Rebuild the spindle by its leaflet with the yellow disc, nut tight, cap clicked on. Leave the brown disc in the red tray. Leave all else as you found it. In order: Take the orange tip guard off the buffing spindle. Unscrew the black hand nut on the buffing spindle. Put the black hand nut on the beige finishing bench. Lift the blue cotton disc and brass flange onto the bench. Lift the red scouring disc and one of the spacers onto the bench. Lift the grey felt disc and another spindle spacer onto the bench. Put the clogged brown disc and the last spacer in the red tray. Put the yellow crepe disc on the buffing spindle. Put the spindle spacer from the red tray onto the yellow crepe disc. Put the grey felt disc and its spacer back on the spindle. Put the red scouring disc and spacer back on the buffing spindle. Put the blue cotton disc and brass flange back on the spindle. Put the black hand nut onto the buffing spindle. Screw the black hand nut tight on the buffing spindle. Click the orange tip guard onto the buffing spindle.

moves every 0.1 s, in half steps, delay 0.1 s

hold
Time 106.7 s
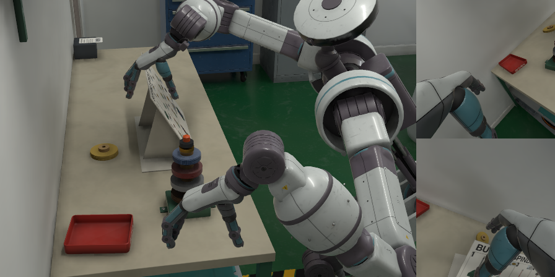C528 R460672653500600500400500509119t521487652i530630654m506630654e515641760 L503688491501600500600500492119t521513652i530370654m506370654e610711488

hold
Li501500500m501500500
Li503500500m502500500
Li503500500m503500500
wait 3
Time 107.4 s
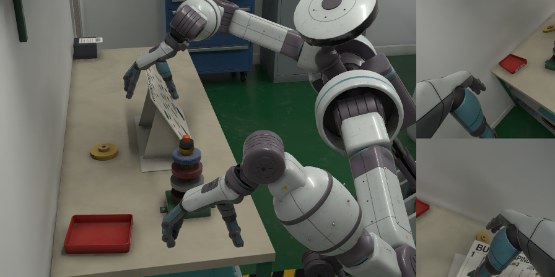C528 R460672653500600500400500509119t521487652i530630654m506630654e515641760 L503688491500600500600500492119t521514652i533371654m509370654e609711488

Li501500500
hold
R500488500 L499494512500504500500
R500470500 L495484530500508500500i500501500
R503442505 L491468554500516500500t500497501i500506501m500504500
R509418511e513456500 L486454575500524500500t500493501i500510501m500507500
R521408527 L484444591500530500500t500490501i500511500m500510500
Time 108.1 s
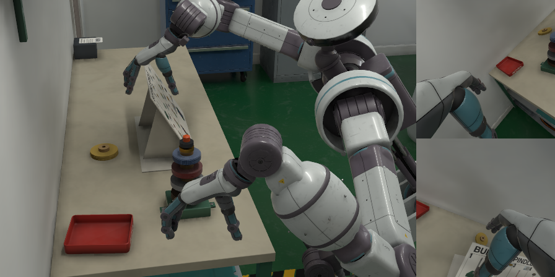C528 R461667653500600500400500509119t521487652i530630654m506630654e515639760 L502685497500600500599500486119t521513652i534373654m509371654e608708487

R539416545 L484442597500530500500t500489500i500511500m500511500
R551430561 L483442599502530501500t500490500i500510500m500511500
R556440571 L483444599502530499500t500490500i500510500m500511500
R558446573e549480560 L483442599502530499500t500490500i500510500m500511500
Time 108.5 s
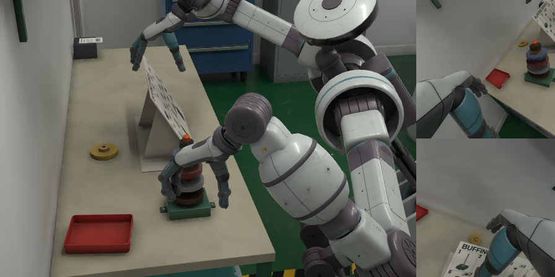C528 R467650661499600500400499509119t521487652i530630654m506630654e521631765 L499674516500600499594499466093t522500653i534388655m509384654e601695483

R560450574e555478562 L482442597502530501500t500489500i500511500m500511500
R562450574 L482442597502532501500t500488500i500511500m500511500
R564452575 L484444597502532501500t500489500i500511500m500511500
R562454574 L482442599502530501500t500490500i500511500m500511500
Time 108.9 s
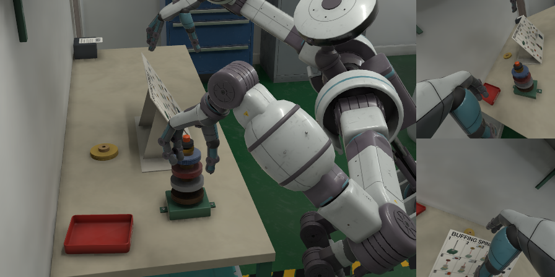C528 R479639676499600500400499509119t521486652i530630654m506630654e531628778 L495662535501600499585499447067t522487653i534401655m509398654e595676481

R560458574 L482442599504530501500t500491500i500511500m500511500
R550464563 L482442597504530501500t500491500i500505500m500511500
R538472547 L482442597502530501500t500491500i500505500m500505500
R522484525e524492517 L480444596502530501500t500492500m500505500e460388530
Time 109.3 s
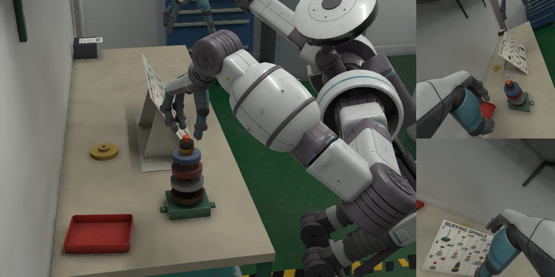C528 R491631690499600500400499509119t521486652i530630654m506630654e542627789 L491650555500600499571499430042t522475653i534414655m509412655e589652483

R507494510 L478444596502530499500t501491498i499508498m500506498e452396536
L480446596502530499500t500501500i500501500m500502500e453402540
L481444594502530501500t499500500
L485452581502526501500t500490498i500504499m500504499
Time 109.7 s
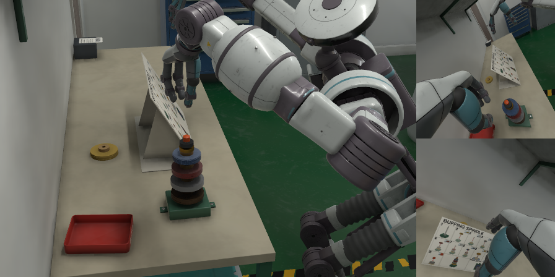C528 R494628693500600500400500509119t521486652i530630654m506630654e545626791 L487639575500600499555499417027t522466652i533420654m509418653e580630490

L488462561502520501500t502474493i499512497m500512496
L492478535t500500501i500499500m501500500
L496492513502504501500t499510503m500494502
hold
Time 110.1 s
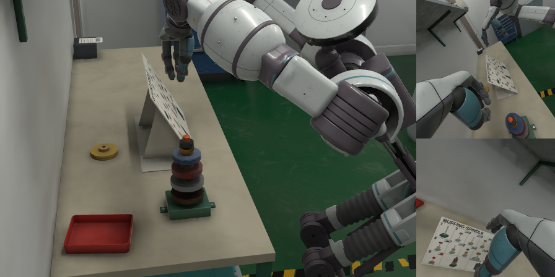C528 R494629694500600500400500509119t521486652i530630654m506630654e545626791 L485631588500600499543499410006t523452649i533425653m509425652e573617497

Li500497501
hold
R499502502
R498510501e483524495 L499508502e500508500
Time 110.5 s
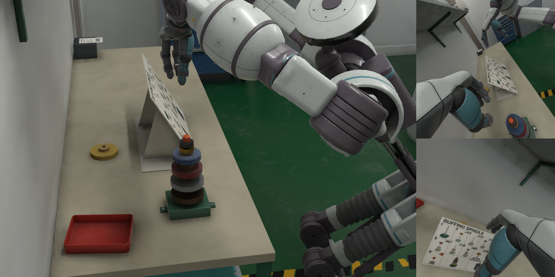C528 R494629693500600500400500509119t521486652i530630654m506630654e545626791 L484631588500600500542500409029t521466653i533417655m509417654e573617497

R498522499e466552488 L498522499e500518500
R496538499e456574485 L496540499e500532500
R496550501501500498500e456580485 L494550498501500498500e498542499
R496560501e464580489 L496560501e497550497
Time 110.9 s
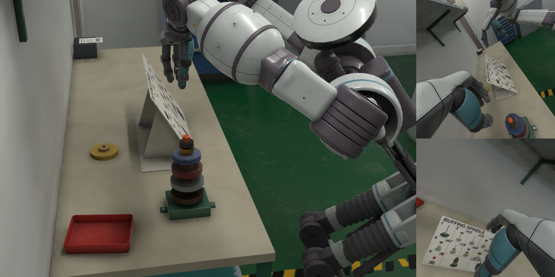C528 R494633693500600500400500509119t521486652i530630654m506630654e540635789 L484635588500600500542500409029t521467654i533417655m509417654e573620497

R498558499e476564495 L498556501e497550497
R500550500e487548500 L500552500e497550497
R502544501e491540502 L502544499e497550497
R500544500e491540502 L500544500e494550498
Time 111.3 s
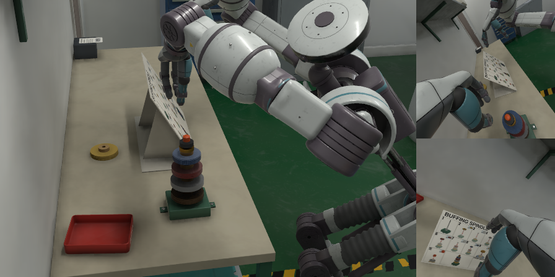C528 R493644694500600500400500509119t521486652i530630654m506630654e535649789 L483647588501600500542500409029t521467654i533417655m509417654e572631496

R498548499e493542504 L498546499e494552498
R498548499e493542504 L498548499e494554498
R500550500e493544504 L500550500e495556496
R502542501e491540504 L502544501e494554498
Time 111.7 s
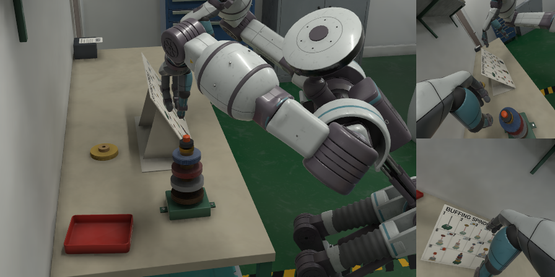C528 R493654694500600500400500509119t521486652i530630654m506630654e533657789 L483656588501600500542500409029t521467654i533417655m509417654e571641496

R502542501e493540504 L502544499e494554498
R502542501e493538502 L502542499e494554498
R502540499e493536502 L502538501e496552499
R504526499e492528498 L504526501e496542501
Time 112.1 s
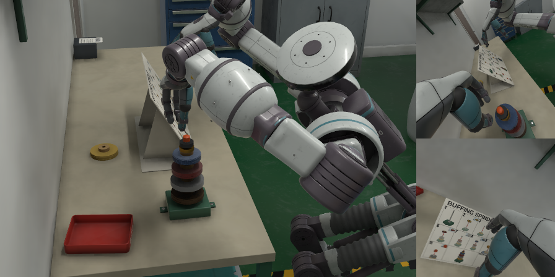C528 R493663694500600500400500509119t521486652i530630654m506630654e532666790 L484665588501600500542500409029t521467654i533417655m509417654e570652495

L504510499499500502500e499522502
R504500499499500502500 L504500499
hold
hold
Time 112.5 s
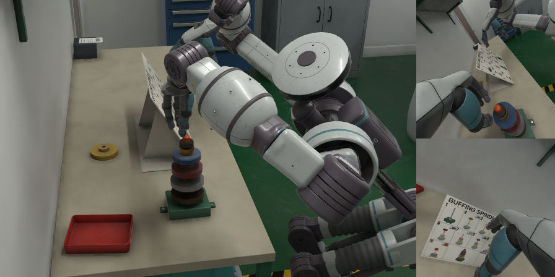C528 R494666693500600500400500509119t521486652i530630654m506630654e531669790 L484668588499600500542500409029t521467654i533417655m509417654e570658495

hold
hold
L514506508
L527514514
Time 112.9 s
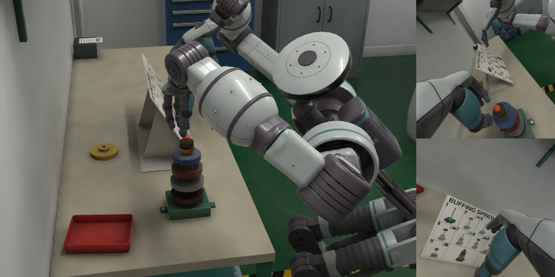C528 R494666693500600500400500509119t521486652i530630654m506630654e531669790 L484668588500600500542500409029t521467654i533417655m509417654e570658495

L528528512
R500500500 L519538508
L508536502
L501528502t500496500i500502500m500502500
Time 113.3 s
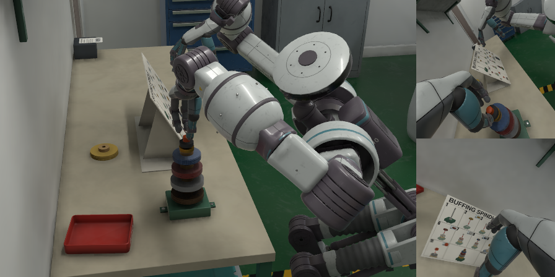C528 R494666694500600500400500509119t521486652i530630654m506630654e531669790 L489673590499600500542500409029t521467654i533417655m509417654e572661493

L500516500t500493500i500505500m500505500
Li500506500
L500502500t500494500i500506500m500505500
Lt500495500i500506500m500505500
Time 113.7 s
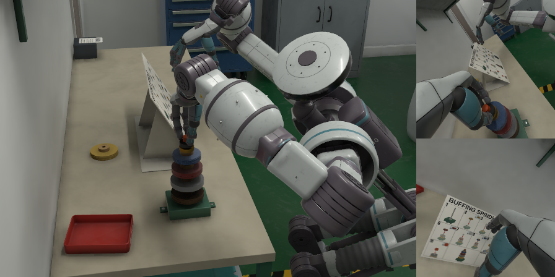C528 R494666693500600500400500509119t521486652i530630654m506630654e531669790 L489677591500600500542500409020t521461654i533421655m509421655e572664492

Lt500495500i500501500m500505500
Lt500500499m500505500
Lt501494498i500505499m500502499
Lt501487496i499509498m500505497
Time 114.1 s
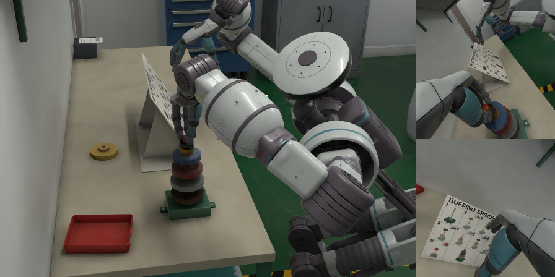C528 R494666694500600500400500509119t521486652i530630654m506630654e531669790 L489677591500600500542500409014t521458654i534423655m509425655e572663492

Lt502479493i498512496m499508495
Lt502477492i498513495m499509495
Li498514495
Li498509497m500509496
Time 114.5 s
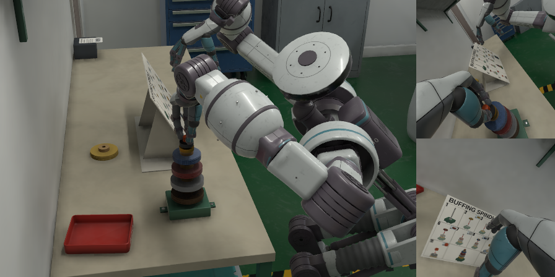C528 R494666693500600500400500509119t521486652i530630654m506630654e531669790 L489677591500600500542500409009t521456653i534428654m508426653e572664492

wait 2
L500496500
L500494500
L500490500
L500486500
hold
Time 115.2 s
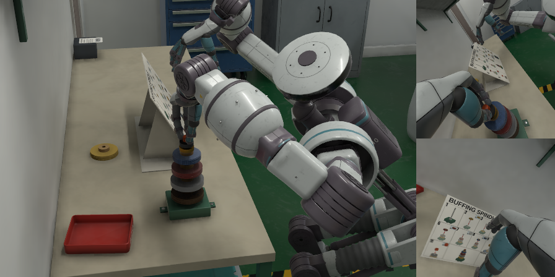C528 R494666693500600500400500509119t521486652i530630654m506630654e531669790 L489676591500600500542500409009t521456653i533427654m509426654e572663493

hold
hold
hold
hold
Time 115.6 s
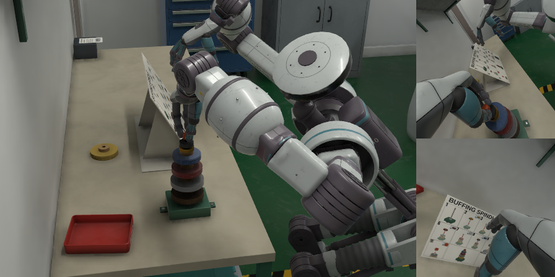C528 R494666693500600500400500509119t521486652i530630654m506630654e531669790 L489675591500600500542500409009t521456653i533427654m509425654e572662493

L499480502t501482494i499508497m500508497
L496462501t501484495i499507498m500507498
L478454504500502500500t501486495i499506498m500506498
L455466505t501487496
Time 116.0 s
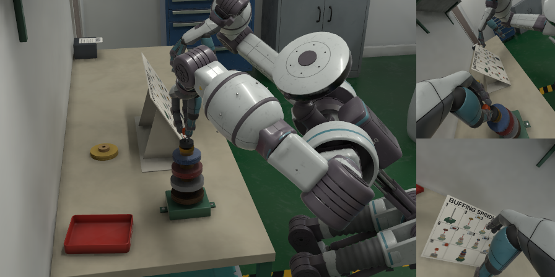C528 R494666693500600500400500509119t521486652i530630654m506630654e531669790 L489670591500600500542500409009t521455653i534427654m509425654e572660494

L431494509501504498500i499506498
L416526511500504500500t500488496
L421560508500504500500i499505498
L434582506499504502500t500489497
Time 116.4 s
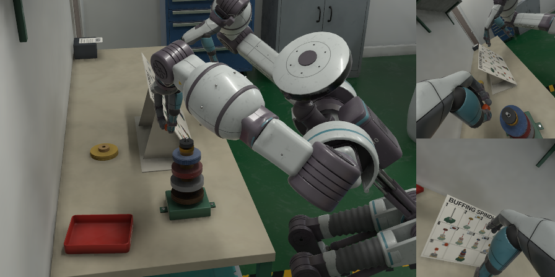C528 R494666694500600500400500509119t521486652i530630654m506630654e531669790 L475671592500600500540500408009t521456653i534427654m509425654e565653499

L448596501501506502500
L456602500501506502500t501489497
L463608498500506500500i499504499m500506498
L469608499500506500500
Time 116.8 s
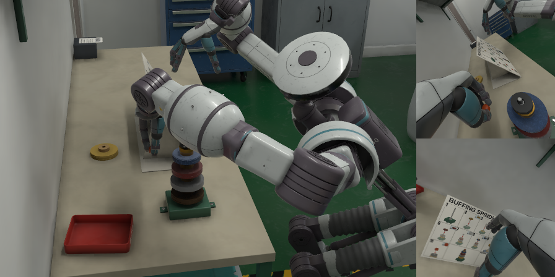C528 R494666693500600500400500509119t521486652i530630654m506630654e531669790 L464690593500600500536500407009t521456653i534427654m509425654e558656500

L473608500501508502500
L473608500501508502500
L475608499500508500500
L477606500500508500500
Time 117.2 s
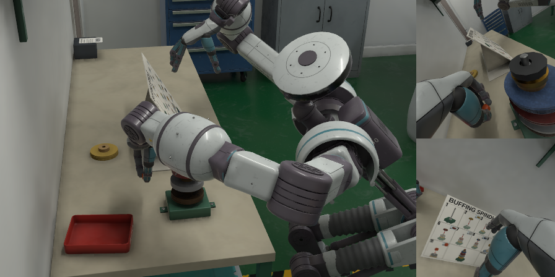C528 R494666693500600500400499509119t521486652i530630654m506630654e531669790 L458712593500600500531500405010t521456653i534427654m509425655e553663499

L484594499499508502500
L490578499501506502500
L496554499
L500536500500502500500t501494498i499503499m500504498
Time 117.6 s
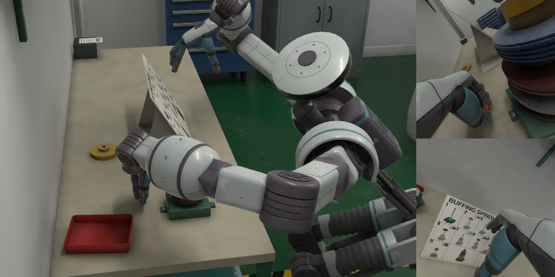C528 R494666693500600500400500509119t521486652i530630654m506630654e531669790 L455730592500600500526500404010t521456653i534427654m509425655e548668499

L500518500t500498500i500501500m500501500
L500508500t500501500i500499500m500499500
hold
Lt500501500i500499500m500499500
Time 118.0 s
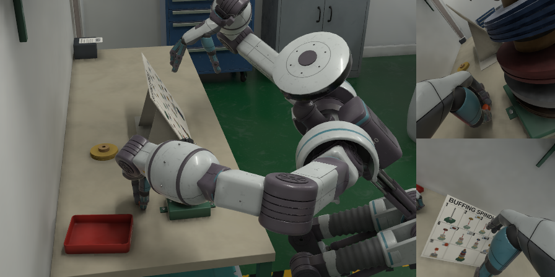C528 R494666694500600500400500509119t521486652i530630654m506630654e531669790 L455733593500600500526500403012t521457653i534426655m509423655e547669499

L498504499t500501500i500499500m500499500
Lt500504500i500497500m500497500
Lt500510500i500492500m500493500
Lt500514500i500488500m500489500
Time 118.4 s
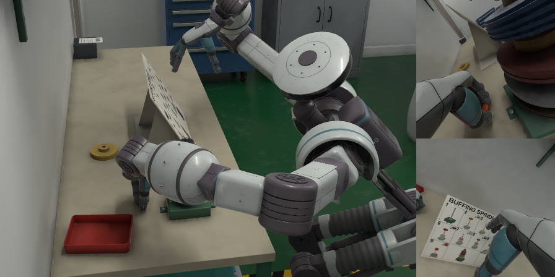C528 R494666694500600500400500509119t521486652i530630654m506630654e531669790 L455733593500600500526500403015t522458653i534424654m509422655e547669499

Lt500514500i499488500m500489500
Lt500511500i499491500
Lt500507500i499495500m500496500
L500492500t500509500i499492500m500493500
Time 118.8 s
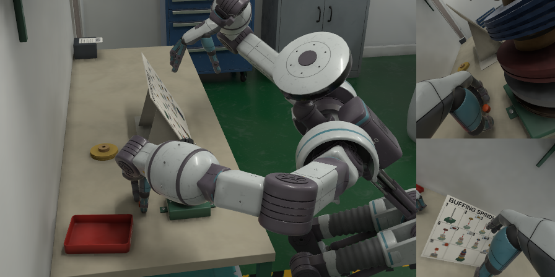C528 R494666693500600500400500509119t521486652i530630654m506630654e531669790 L455734592500600500526500403040t521472653i533412654m509411654e547670499

L500472500t500511500i499489500m500489500
L502440501500496500500i500491500m500490500
L506410500500494500500t500503500i501497500m500497500
L515394500500492500500t500499500i501501500m500502500
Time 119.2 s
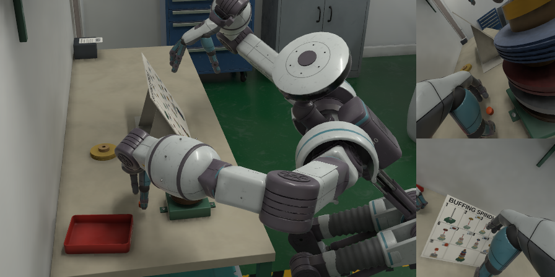C528 R494666693500600500400500509119t521486652i530630654m506630654e531669790 L455726592500600500527500404061t521483653i533402654m509400654e548668499

L521388500500492500500
L525390499500492500500t500498500m500502500
L532390499500492500500
L538394499498492499500
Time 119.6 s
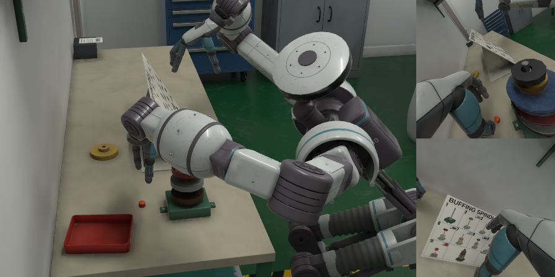C528 R494666693500600500400500509119t521486652i530630654m506630654e531669790 L460703592499600500533500405057t521481653i534403654m509403654e553662499

L542394498499492498500
L551398498501494498500
L561406497500494500500
L574426497500494500500
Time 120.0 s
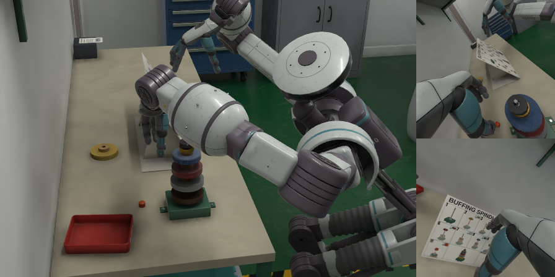C528 R494666694500600500400500509119t521486652i530630654m506630654e531669790 L469682592500600500537500407057t521481653i534403654m509403654e560657499

L587450496501494498500
L585486496501494498500
L566520494
L540540497499498498500
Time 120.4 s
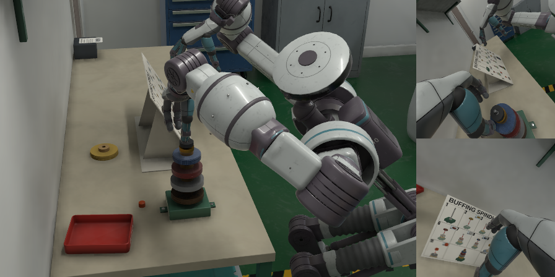C528 R494666694500600500400500509119t521486652i530630654m506630654e531669790 L486674591499600500542501409057t521481653i534403654m509403654e569659495

L517544499
L504532501
hold
L500502500500500500500
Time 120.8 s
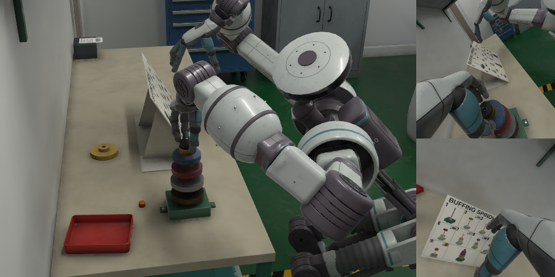C528 R494666693500600500400500509119t521486652i530630654m506630654e531669790 L489682591500600500542500409057t521481653i534403654m509403654e572666492

hold
hold
L494502513
L490502526
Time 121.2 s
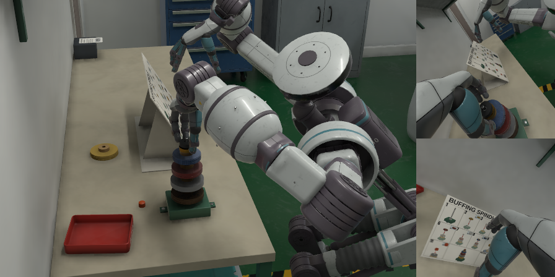C528 R494666693500600500400500509119t521486652i530630654m506630654e531669790 L489682591500600500542500409057t521481653i534403654m509403654e572666492

L503500540
L517500549
L511500555t501495500
L488500557t502490500
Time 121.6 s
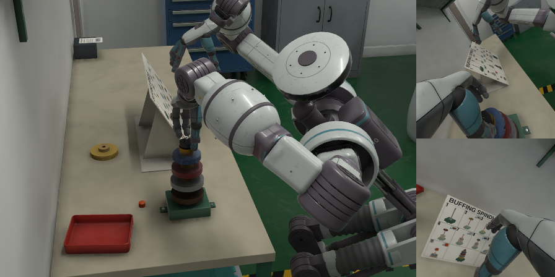C528 R494666693500600500400500509119t521486652i530630654m506630654e531669790 L490682599500600499542499409065t521488653i534403654m509403654e570661494

L459502542t500488500
L442502521t496488500
L444502486502500501500t493492500
L458502459t491498500
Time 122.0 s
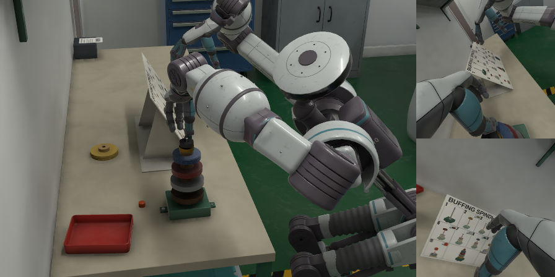C528 R494666694500600500400500509119t521486652i530630654m506630654e531669790 L483681607500600499542499409051t526475653i534403654m509403654e565653500

L488502442t494503500
L515502440t495508501
L542502456t499512501
L556502479t504514502
